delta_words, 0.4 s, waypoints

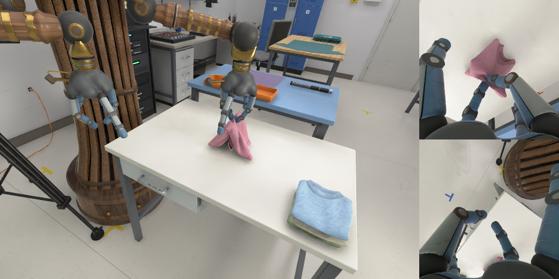R -346 382 626, 0 100 0, 64 0 77, 21, tips 0 -20 178, 146 0 157, 0 21 179, -146 0 157. L 118 386 717, 1 100 0, -87 0 49, 2, tips 0 9 177, 115 0 177, 0 -12 179, -116 0 177. Base. Camera 1231, 4 57 82, 100 -6 0

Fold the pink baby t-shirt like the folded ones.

R open 1i500500500m500500500r499500499 L up 29 near 1 tipaway 0 close 2t500477484i500500500m500536472r499500500 B500500500
